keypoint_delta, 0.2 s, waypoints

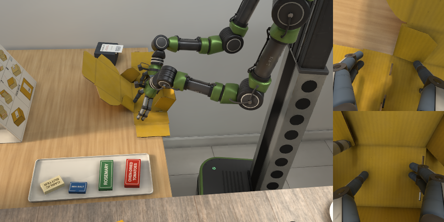R -48 1074 1442, -35 94 -5, -25 -4 97, 90, tips 0 -54 146, 12 53 146, -12 53 147. L -73 1062 1286, -45 88 -16, -26 4 96, 111, tips 0 65 145, 12 -63 147, -12 -63 147. Base. Camera 1096, 3 64 77, 100 -5 0

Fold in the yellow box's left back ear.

R501512499502502498501500507t500499501i500500500m500498501 L492504501509504497493496503t500500500i500500500m500500500 B500500500
